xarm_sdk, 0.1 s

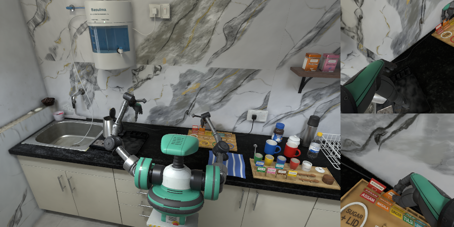R 820 -109 85, 16 4 -99, 99 1 16, 1, tips 15 39 124, 24 55 125, 7 55 126, -10 42 57, -22 41 52. L 491 366 307, 0 0 -100, -100 0 0, 96, tips 15 12 123, 21 -106 124, 4 -106 125, -13 -107 122, -28 -104 102. Base. Camera -797 -144 1010, 88 18 -45, 20 -98 -1
right.set_servo_cartesian([820.1, -108.8, 84.6, 170.7, -2.3, 90.7])
right.set_gripper_position(11)
right.move_thumb(15.3, 38.9, 124.5)
right.move_index(23.6, 55.2, 125.5)
right.move_middle(6.7, 55.0, 126.0)
right.move_ring(-9.7, 42.2, 57.0)
right.move_little(-21.7, 41.1, 52.1)
left.set_servo_cartesian([490.7, 365.8, 307.4, -180.0, -0.1, -89.9])
left.set_gripper_position(850)
left.move_thumb(15.1, 12.0, 123.1)
left.move_index(21.1, -105.7, 124.2)
left.move_middle(4.0, -106.2, 125.3)
left.move_ring(-12.5, -106.9, 121.5)
left.move_little(-28.1, -104.4, 102.2)
base.move(0.0, 0.0, 0.0)

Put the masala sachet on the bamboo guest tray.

right.set_servo_cartesian([823.7, -105.0, 76.6, 170.3, 0.0, 90.4])
right.set_gripper_position(0)
right.move_thumb(16.0, 45.8, 122.4)
right.move_index(22.8, 51.6, 124.3)
right.move_middle(6.3, 51.4, 124.5)
right.move_ring(-9.8, 42.4, 56.7)
right.move_little(-21.4, 41.1, 52.1)
left.set_servo_cartesian([490.6, 365.3, 307.6, -180.0, 0.0, -90.0])
base.move(0.0, 0.1, 0.0)
